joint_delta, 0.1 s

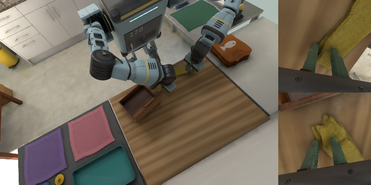R joints 123 15 -125 96 -69 61 -30, 433 -73 26, -19 -1 -98, -97 -16 18, 26. L joints 117 32 -116 107 -80 66 -10, 409 129 26, -19 -6 -98, -97 -16 20, 26. Torso joints 446. Base. Camera 816 -292 817, -49 8 -87, 48 86 -19

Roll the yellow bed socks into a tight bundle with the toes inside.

R503501503499503505498500 L504501503499505504498500
